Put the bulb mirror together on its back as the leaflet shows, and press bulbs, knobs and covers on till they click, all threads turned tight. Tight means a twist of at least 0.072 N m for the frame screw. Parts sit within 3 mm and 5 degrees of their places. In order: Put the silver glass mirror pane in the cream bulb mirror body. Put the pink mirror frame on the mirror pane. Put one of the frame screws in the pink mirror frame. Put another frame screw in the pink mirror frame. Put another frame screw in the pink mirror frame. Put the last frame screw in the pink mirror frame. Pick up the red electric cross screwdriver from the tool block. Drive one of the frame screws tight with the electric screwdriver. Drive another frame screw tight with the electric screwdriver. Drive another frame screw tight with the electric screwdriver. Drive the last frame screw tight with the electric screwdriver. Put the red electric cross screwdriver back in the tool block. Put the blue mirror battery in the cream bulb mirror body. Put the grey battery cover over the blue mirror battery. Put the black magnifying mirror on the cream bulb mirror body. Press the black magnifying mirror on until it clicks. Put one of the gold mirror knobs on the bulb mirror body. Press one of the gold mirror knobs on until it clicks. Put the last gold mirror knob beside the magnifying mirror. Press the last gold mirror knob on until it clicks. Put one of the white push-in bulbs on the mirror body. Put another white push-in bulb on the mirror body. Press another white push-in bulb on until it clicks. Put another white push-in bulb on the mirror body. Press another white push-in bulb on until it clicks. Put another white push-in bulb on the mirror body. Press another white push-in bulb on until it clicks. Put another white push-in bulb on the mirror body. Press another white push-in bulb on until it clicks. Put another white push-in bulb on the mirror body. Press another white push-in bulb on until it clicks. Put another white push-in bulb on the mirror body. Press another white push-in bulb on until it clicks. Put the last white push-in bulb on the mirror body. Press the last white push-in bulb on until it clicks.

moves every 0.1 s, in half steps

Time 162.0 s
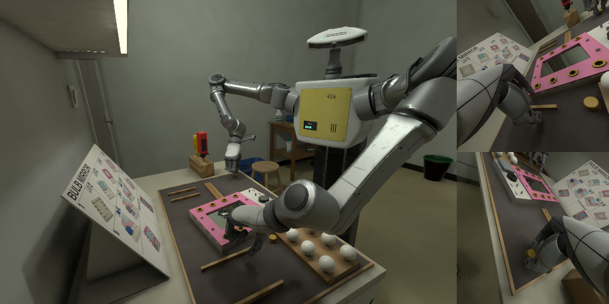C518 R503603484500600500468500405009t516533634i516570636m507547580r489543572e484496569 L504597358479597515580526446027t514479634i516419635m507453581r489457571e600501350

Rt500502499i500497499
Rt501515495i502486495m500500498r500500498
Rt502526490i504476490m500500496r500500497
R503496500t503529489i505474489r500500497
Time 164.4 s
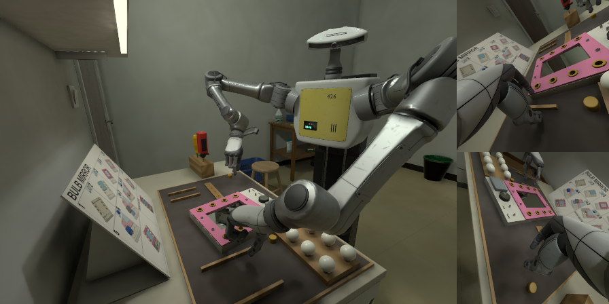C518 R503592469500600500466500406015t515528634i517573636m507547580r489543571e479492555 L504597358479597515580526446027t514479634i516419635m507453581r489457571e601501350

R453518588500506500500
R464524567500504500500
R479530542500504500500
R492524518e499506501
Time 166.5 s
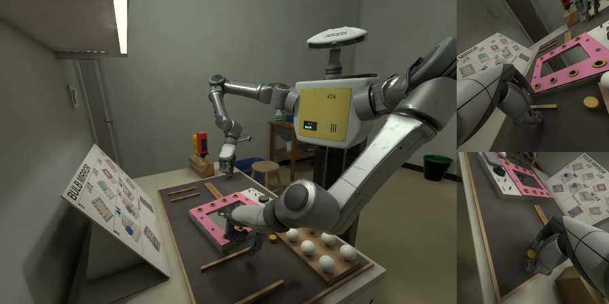C518 R496603482500600500462500407014t515529634i517572636m507547580r489543571e484496569 L504597358479597515580526446027t514479634i516419635m507453581r489457571e600501350

R501500501t501505500i500494500
Rt501505500
Rt500500499i500497499
Rt501509497i502488496m500500498r500500498
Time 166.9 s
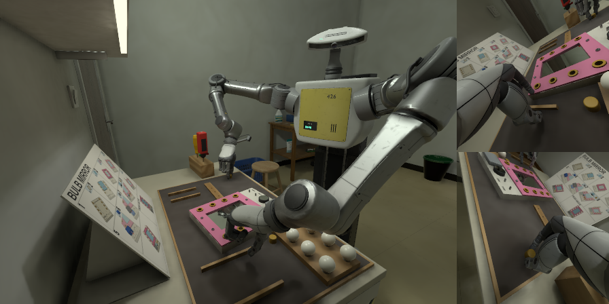C518 R496603482500600500462500407009t515532634i517567636m507547580r489543571e484496569 L504597358479597515580526446027t514479634i516419635m507453581r489457571e600501350

R501496499t501517494i503480493m500500496r500500497
R501478499t502523493i504478492r500500497
R504460496t502526491i504476490m500500497r500500497
R513444479t503526491i504478491m500500497r500500497
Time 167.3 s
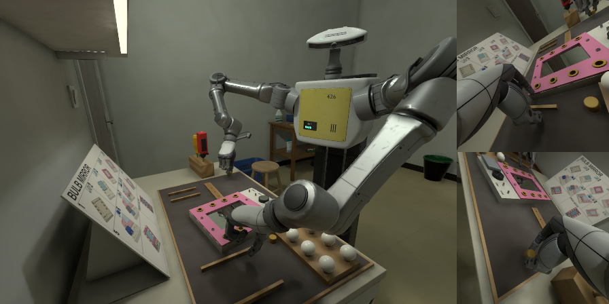C518 R496598481500600500462500407006t516533634i517564635m507547576r489544567e485494570 L504597358479597515580526446027t514479634i516419635m507453581r489457571e600501350

R521442455t502523492i503479491m500500497r500500497
R531458430t502519494i503483494m500500497r500500497
R537482413t502519494m500500497r500501497e456500388
R541494404t502518494i503484494m500500497r500501497
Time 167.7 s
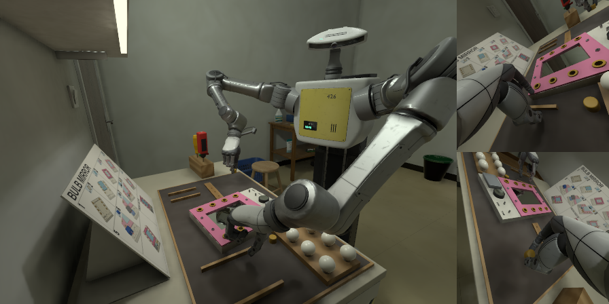C518 R502591466500600500462500407007t516533634i517565635m507547572r489544564e480491558 L504597358479597514580526446027t514479634i516419635m507453581r489457571e600501350

R541496404t501516495i502485495m500500497r500501497
R543498405t501513496i502488496m500500497r500501498
R543498408t501511497i502490497m500501497r500501498
R543500408t501512496i502489496r500502499
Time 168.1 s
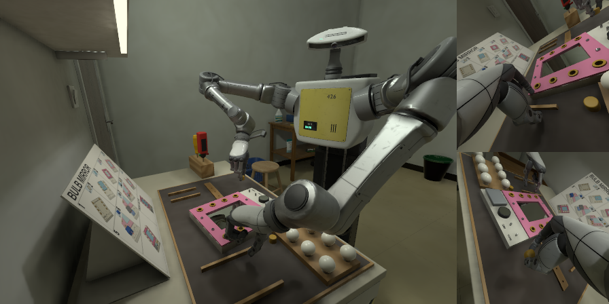C518 R510591447500600500462500407008t516533634i517565635m507548568r489545561e474494532 L504597358479597514580526446027t514479634i516419635m507453581r489457571e601501350

R540504411t501515496i502487496e497516382
R531510430t501515496e502516408
R521512455t502518494i502484494
R509508480t501518495
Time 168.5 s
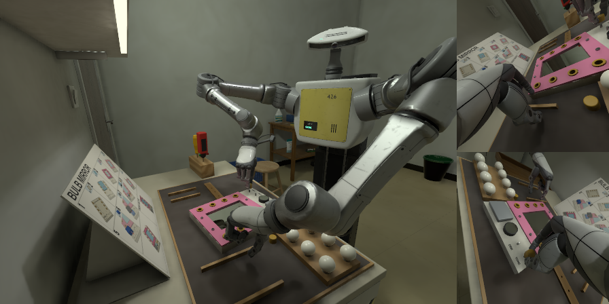C518 R515593433500600501462501407007t516533634i517565635m507548568r489547560e474498513 L504597358479597515580526446027t514479634i516419635m507453581r489457571e601501350

R504502496t501516495i502484494
Rt501513496i502488496
Rt501508498i501493498
Rt501507499i501495499 L501498501
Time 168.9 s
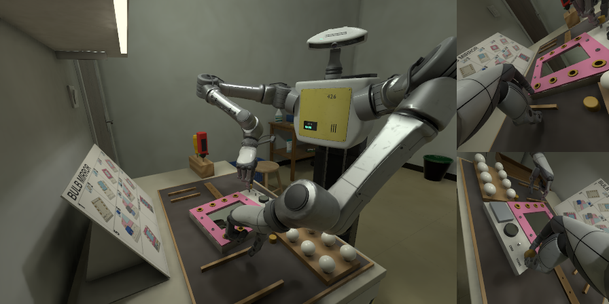C518 R516593433500600500462500407008t516533634i517566635m507548568r489547560e474498512 L504597358479597515580526446027t514479634i516419635m507453581r489457571e601501350

Rt501507498
R500498503t501507498m500500501
Rt501506498
hold
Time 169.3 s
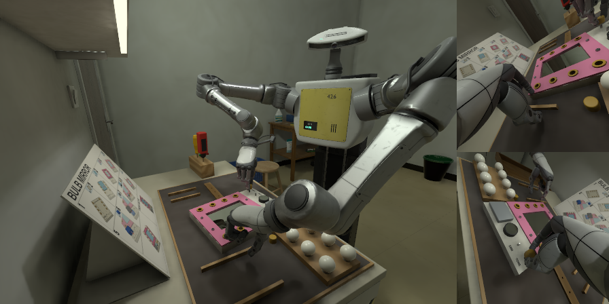C518 R515593433500600500462500407008t516533634i517567636m507548568r489547560e474498513 L504597358479597515580526446027t514479634i516419635m507453581r489457571e601501350

Rr500499501
hold
Rt501508499i501492498
R501500501t501508498
R501504504503500500500t501508498r500501499
R501508504504500499500t501507498
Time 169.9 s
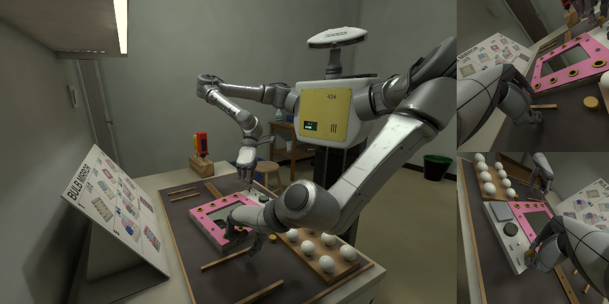C518 R515594434500600501462501407008t516533634i517566636m507548568r489546561e474499512 L504597358479597515580526446027t514479634i516419635m507453581r489457571e601501350

R501508501i501493498
R501510501t501506499r500500501
R501510501m500500501r500499501
R501510501
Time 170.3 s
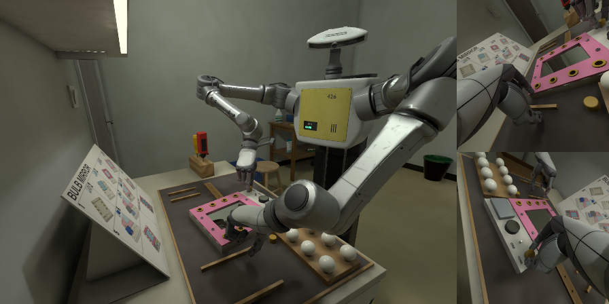C518 R515596434501600502462502407008t516532634i517566636m507548569r489546561e474500512 L504597358479597515580526446027t514479634i516419635m507453581r489457571e601501350

R501506501i501494498r500499501
Rm500500501
Ri500495499r500500501
Rm500500501
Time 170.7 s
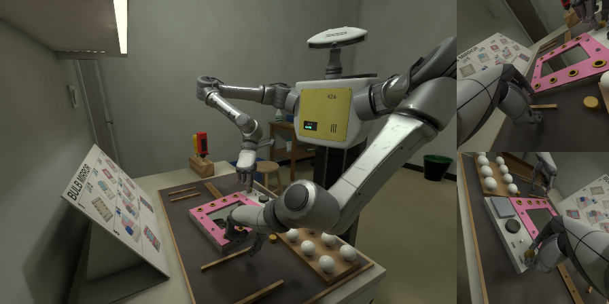C518 R515597434501600502462502407008t516533634i517566635m507548570r489546562e474501511 L504597358479597515580526446027t514479634i516419635m507453581r489457571e601501350

Rt501505499i500495499
Rt500501499i501498499
Rt500499500i501500499m500500499
Rt500499500
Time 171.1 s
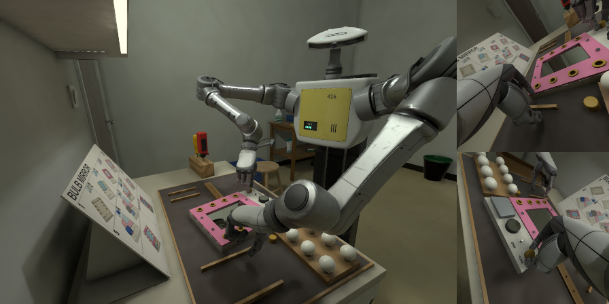C518 R515597434501600502462502407009t515532634i517567635m507548570r489546562e474501511 L504597358479597515580526446027t514479634i516419635m507453581r489457571e601501350

Rt500499500i500501500
Rt500499500
Rt500497500i500503500
Rt500498500i500502500
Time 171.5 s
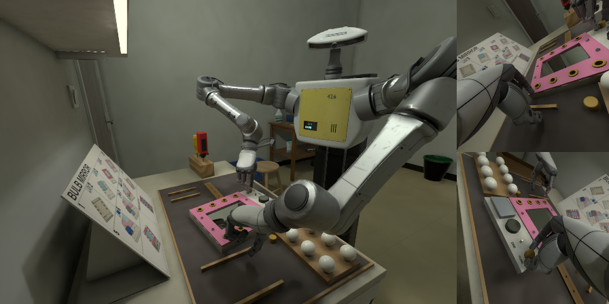C518 R515597434501600502462502407011t515531634i517568635m507548569r489546562e474501511 L504597358479597515580526446027t514479634i516419635m507453581r489457571e601501350

R501496501t500499500i500502500m500500502r500499502
R501484501i499501500m499499506r500498505
R500470500499500501500i499501500m499499508r500499506
R496472484489500505500m499499507r500499506
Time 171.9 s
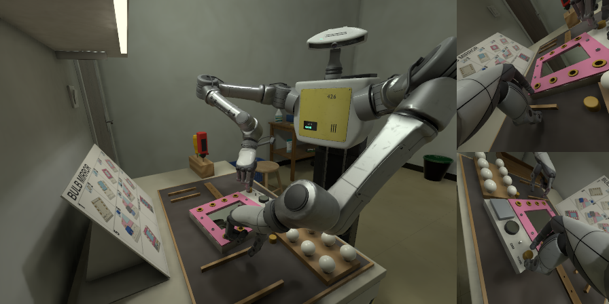C518 R515595434501600502462502407013t515529634i517571635m507547573r489544566e474499512 L504597358479597515580526446027t514479634i516419635m507453581r489457571e601501350

R494484470480500508500m500500505
R494502476484500507500
R496514490r500500501
R500520500m500500501
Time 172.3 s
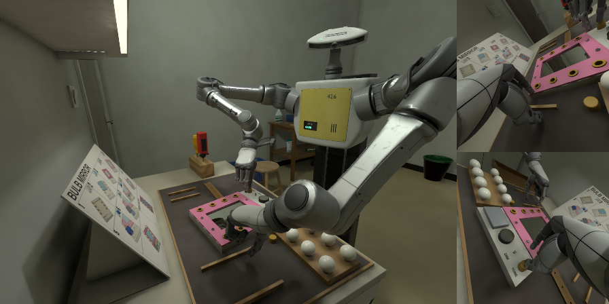C518 R514593429497600492462491408013t515530634i516572635m507547579r489544571e473502512 L504597358479597515580526446027t514479634i516419635m507453581r489457571e601501350

R501524501
R501524501
hold
hold
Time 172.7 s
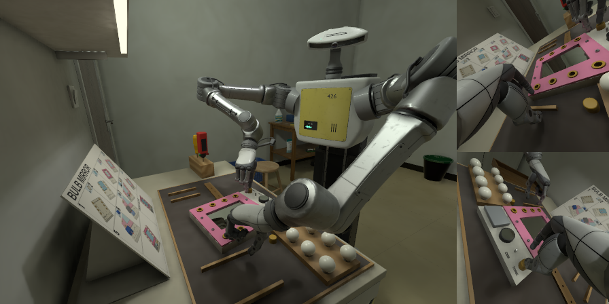C518 R514594429497600493463492408011t515531633i516572635m507546580r489544571e473502512 L504597359479597514580526446027t514479634i516419635m507453581r489457571e600502350

Rt500498502
Re499516493
Rt500497502e505492476
Re513468458
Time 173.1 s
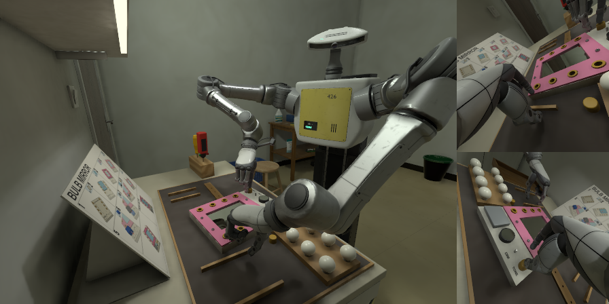C518 R514594429497600493463492408011t515531634i516572635m507546580r489544571e474499510 L504597358479597514580526446027t514479634i516419635m507453581r489457571e600502350

Rt499497502e519456447
Rt499497502e525456441
Rt499497502e529458437
Re533462433
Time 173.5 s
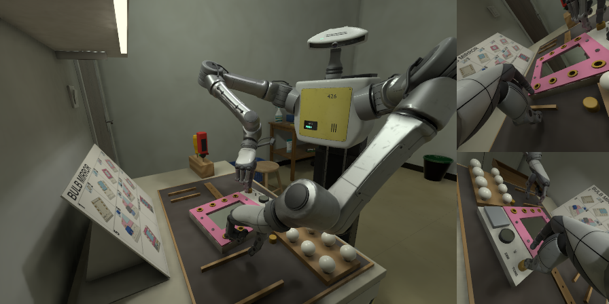C518 R514593429497600493463492408012t515531634i516572635m507546580r489544571e480485500 L504597358479597514580526446027t514479634i516419635m507453581r489457571e600502350

R501514501t499494501i500502500e529466449 L503490497499500499500
R501490501t499493501e521468478 L509472489497500497500e506480500
R503472494497500503500e516470493 L518452475495500491500e514466500
R509466478497498503500t500497500e519470485 L534442454489500483500e516456502
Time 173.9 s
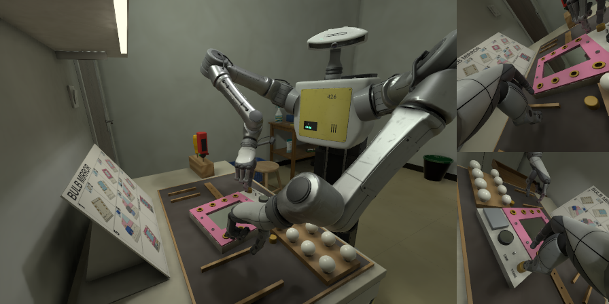C518 R514591428497600493463492408019t514525635i517573635m507547580r489544571e486476494 L506592355481597513581523446027t514479634i516419635m507453581r489457571e602497350

R516472452499490501500t500502499 L549440438485500478500e514456503
R519486424503478500500t501503499 L555446430484500477500e511464503
R522494403503468500500 L550458434488500478500e510478502
R522496395504462499500 L539470448491500484500e507490499
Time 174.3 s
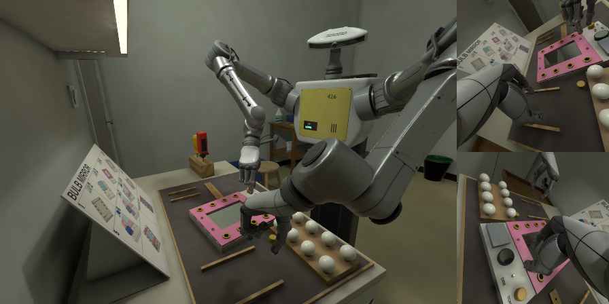C518 R517588416497600493473493404017t515527634i517573635m507547580r489544571e493470484 L515582343494600503583507444027t514480634i516419635m507453581r489457571e607489350

R522498397504462499500 L525480465493500490500e504498499
R523496399503462500500
R523498399503462500500
R523498399503462500500 L501498504
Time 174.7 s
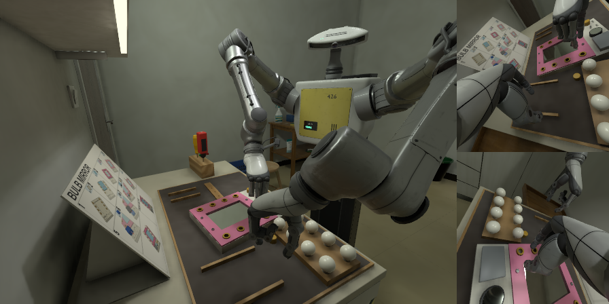C518 R522588392499600497503497400016t515527634i517573635m507547580r489544571e511466464 L519579337500600500583500444027t514480634i516419635m507453581r489457571e609487350

R522506400503464500500
R520522404503464500500
R517536424503468500500e543570438
R510544458500480500500e508568462 L498498504
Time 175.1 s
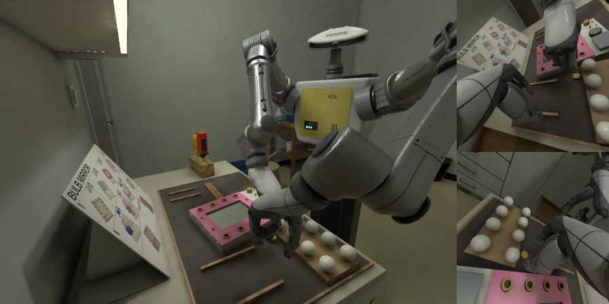C518 R526592372500600501529501404016t515527634i517573635m507547580r489544571e529474447 L520579336500600500583500444027t514480634i516419635m507453581r489457571e609487350

R502536484499492499500e492552480
R499518499e490528493
hold
hold
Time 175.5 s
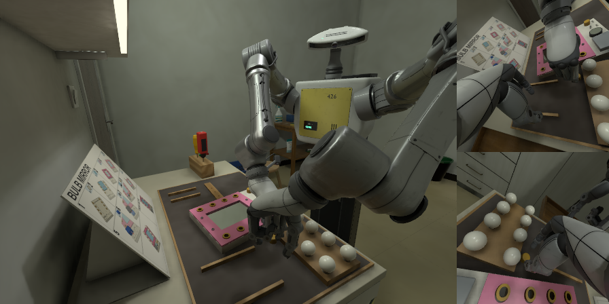C518 R527597370500600501532500405016t515527634i517573635m507547580r489544571e528479445 L519579337500600500583500444027t514480634i516419635m507453581r489457571e609487350

hold
hold
hold
R498498504 L497498506
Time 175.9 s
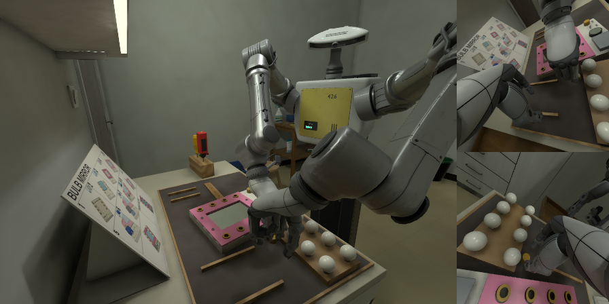C518 R527597370500600500532500405016t515527634i517573635m507547580r489544571e528479445 L520579337500600500583500444027t514480634i516419635m507453581r489457571e609487350

R498498504
hold
hold
R501510504
